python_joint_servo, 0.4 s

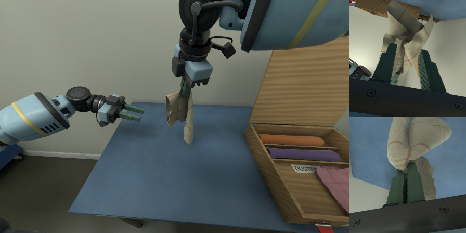R joints 152 13 -101 85 -68 79 132, 532 4 259, 23 11 -97, -85 -45 -26, 3. L joints 100 58 -74 93 150 -58 -78, 535 174 153, 1 -96 -28, 100 1 -1, 32. Torso joints 380. Base. Head 5 42. Camera 207 7 449, 74 6 -67, 9 -100 0
right.servo_j([2.647, 0.225, -1.767, 1.487, -1.194, 1.378, 2.311])
right.gripper.move(0.003)
left.servo_j([1.742, 1.014, -1.283, 1.626, 2.624, -1.007, -1.365])
left.gripper.move(0.032)
torso.move(0.380)
base.move(0.000, 0.000, 0.000)
head.move(0.086, 0.732)

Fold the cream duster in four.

right.servo_j([2.686, 0.185, -1.811, 1.474, -1.187, 1.390, 2.560])
right.gripper.move(0.005)
left.servo_j([1.665, 0.978, -1.193, 1.615, 2.619, -1.000, -1.369])
left.gripper.move(0.029)
head.move(0.084, 0.732)
